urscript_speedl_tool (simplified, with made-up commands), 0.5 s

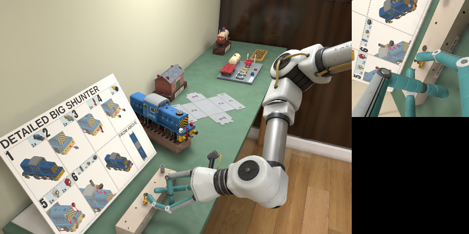R -57 591 610, -79 49 38, 37 86 -34, 46, tips 0 53 154, 15 9 200, -15 9 199. Base. Camera 676, 0 51 86, 100 -1 0

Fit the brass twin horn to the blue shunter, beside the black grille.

speedl(in_tool([0.008, -0.005, 0.004, -0.57, 0.28, 0.33]), a=5)
rq_move(188)
set_thumb([0.000, 0.000, 0.000])
set_index([0.000, 0.000, 0.000])
set_middle([0.000, 0.000, 0.000])
set_base([0.000, 0.000, 0.000])
